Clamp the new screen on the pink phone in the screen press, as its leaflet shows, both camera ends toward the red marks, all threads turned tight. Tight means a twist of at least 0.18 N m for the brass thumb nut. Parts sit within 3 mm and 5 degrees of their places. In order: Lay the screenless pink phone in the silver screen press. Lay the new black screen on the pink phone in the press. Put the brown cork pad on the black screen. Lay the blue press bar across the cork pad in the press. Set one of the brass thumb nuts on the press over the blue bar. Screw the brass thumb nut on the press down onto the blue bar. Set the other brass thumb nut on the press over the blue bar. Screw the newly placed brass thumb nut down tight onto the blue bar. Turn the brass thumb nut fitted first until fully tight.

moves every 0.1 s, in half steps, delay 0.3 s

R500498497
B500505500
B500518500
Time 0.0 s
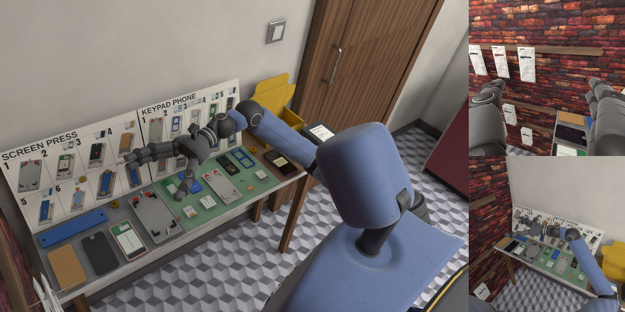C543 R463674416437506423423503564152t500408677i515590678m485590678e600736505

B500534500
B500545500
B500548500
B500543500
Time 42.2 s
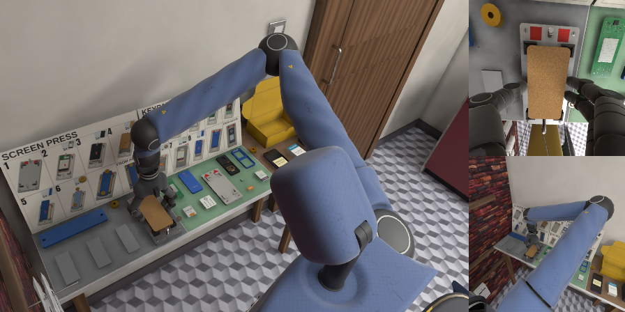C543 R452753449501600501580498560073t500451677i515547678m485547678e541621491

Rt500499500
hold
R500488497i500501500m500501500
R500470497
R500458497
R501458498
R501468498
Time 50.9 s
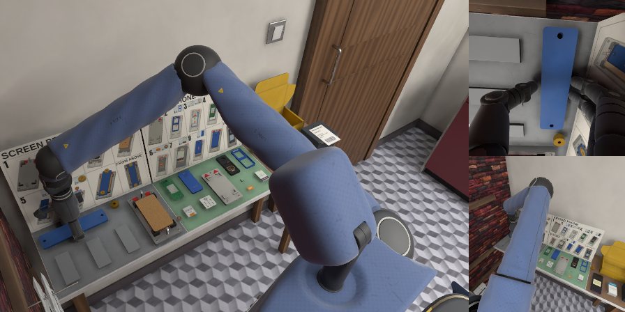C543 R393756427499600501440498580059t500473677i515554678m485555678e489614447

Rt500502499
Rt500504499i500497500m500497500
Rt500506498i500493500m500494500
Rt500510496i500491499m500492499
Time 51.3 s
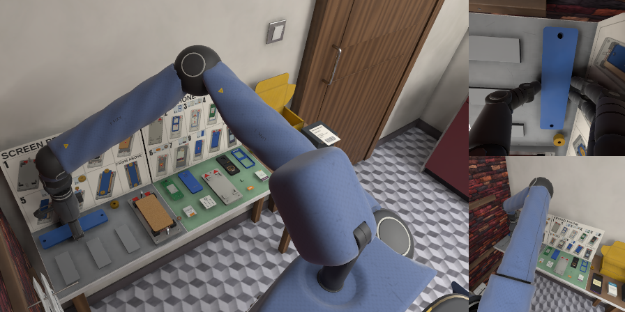C543 R393756427499600501440498580052t500480677i515554678m485555678e489614447

hold
Rt500510496i500492499m500492499
Rm500493500
hold
R501496498t500509497
R505484497
R514472491
R537470476
R562476466500502500500
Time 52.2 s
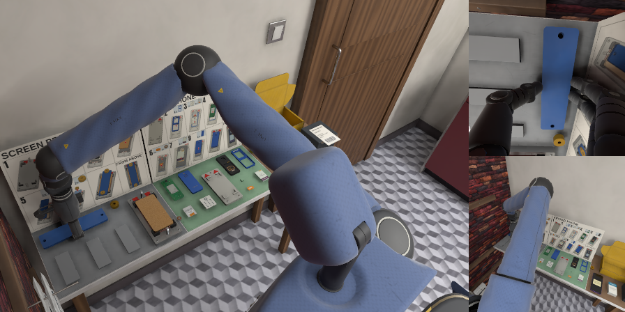C543 R393755427499600502440498580049t500481676i515553678m485553678e489613447

R579476476500518500500
R585472494500538500500
R588470521497562500500
R586468541497582500500
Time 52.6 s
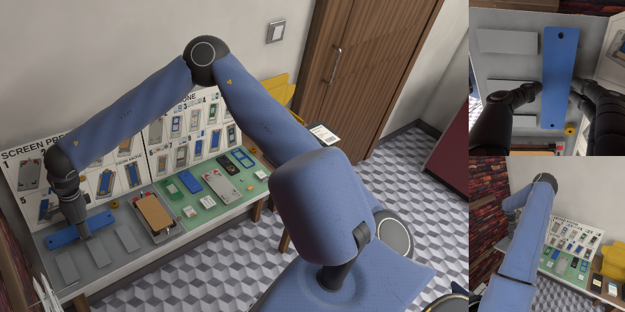C543 R404750422498600502444497583049t500481676i515553678m485553678e497607452

R587472552498592499500e583504573
R586478551498594499500
R586482551497594497500
R584486550497592497500
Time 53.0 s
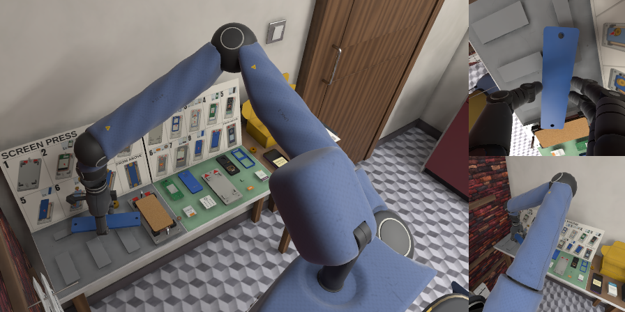C543 R423744430498600501495498600049t500481676i515553678m485553678e513605467

R581492550500588497500
R572498545500580497500e571520546
R552506532500558497500e549518532
R532510518501536498500e527518521
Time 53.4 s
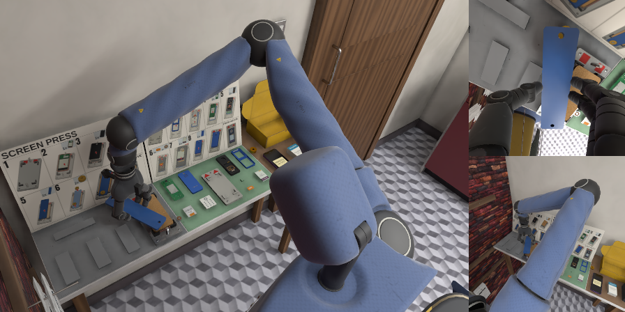C543 R440742441499600500558501581049t500481676i515553678m485553678e532609481

R512508505501516498500e508512509
R503504500
R500502497
hold
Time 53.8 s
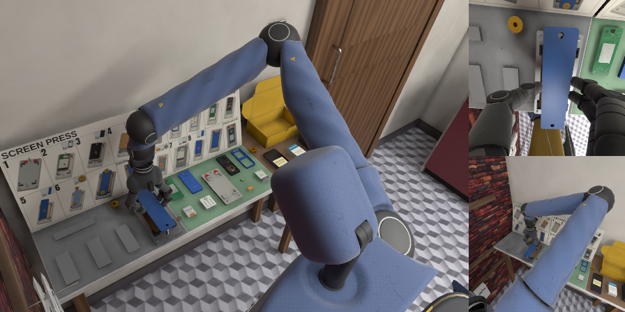C543 R448744446499600500580501560049t500481676i515553678m485553678e540612486

R501498498
hold
R500498497
hold
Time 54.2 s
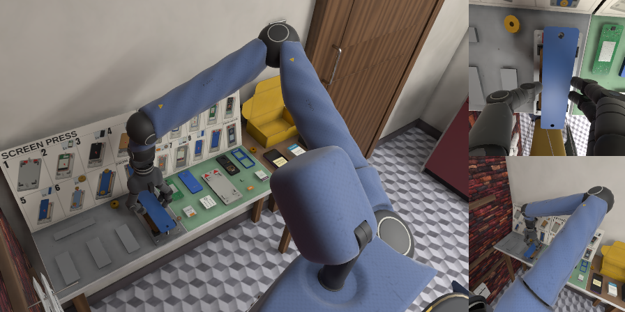C543 R448745446499600500580500560049t500481676i515553678m485553678e539612486

hold
hold
R498500499
R498506499500502497500
R498512499
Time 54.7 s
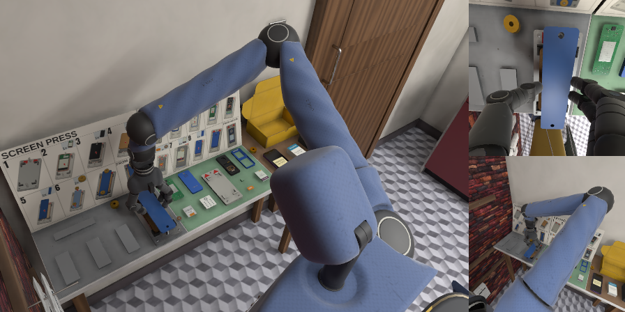C543 R448745446500600500580500560049t500481676i515553678m485553678e539612486

R497512497
R500512497
R500510497
hold
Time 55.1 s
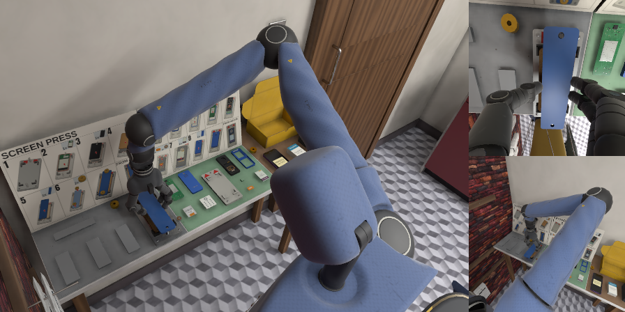C543 R448748447501600500581499559049t500481676i515553678m485553678e538614487

R500500497
hold
hold
hold
